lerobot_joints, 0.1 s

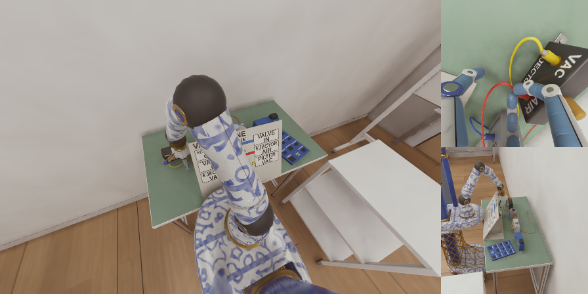R joints -24 27 -2 122 -12 19 33, 476 147 45, 24 1 -97, 97 1 24, 38, tips 0 -64 147, 9 1 137, -9 0 137. Torso joints 583. Base. Head -22 54. Camera 8 124 718, 55 -22 -81, -37 -93 0
{"j1.pos": -24.1, "j2.pos": 27.0, "j3.pos": -2.1, "j4.pos": 121.8, "j5.pos": -12.4, "j6.pos": 18.7, "j7.pos": 33.2, "grip.pos": 27, "thumb_x.pos": 0.0, "thumb_y.pos": -63.7, "thumb_z.pos": 146.8, "index_x.pos": 8.6, "index_y.pos": 1.2, "index_z.pos": 137.0, "middle_x.pos": -8.8, "middle_y.pos": 0.2, "middle_z.pos": 136.8, "t1.pos": 582.9, "forward.pos": 0.0, "left.pos": 0.0, "turn_left.pos": 0.0, "pan.pos": -22.0, "tilt.pos": 53.9}

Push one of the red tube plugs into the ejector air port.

{"j1.pos": -24.4, "j2.pos": 27.0, "j3.pos": -2.2, "j4.pos": 121.6, "j5.pos": -12.5, "j6.pos": 19.6, "j7.pos": 33.4, "grip.pos": 16, "thumb_x.pos": 0.0, "thumb_y.pos": -63.5, "thumb_z.pos": 146.8, "index_x.pos": 1.4, "index_y.pos": 2.0, "index_z.pos": 133.7, "middle_x.pos": -2.0, "middle_y.pos": 1.0, "middle_z.pos": 133.2, "t1.pos": 582.8, "forward.pos": 0.1, "left.pos": 0.0, "turn_left.pos": 0.0, "pan.pos": -21.9, "tilt.pos": 53.9}
